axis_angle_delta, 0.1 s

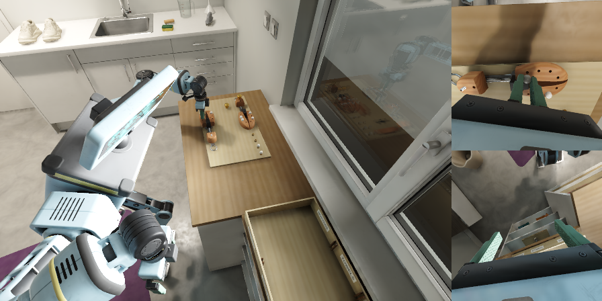R 362 -353 295, 0 0 -100, 0 100 0, 110. L 344 516 85, -1 0 -100, 1 100 0, 14. Base. Camera 544 -526 945, -5 67 -74, 100 4 -2

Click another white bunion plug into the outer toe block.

right position: 0.0 0.0 0.0
left position: -0.3 0.0 -0.7; gripper: 0.0
base: 0.0 0.0 0.0
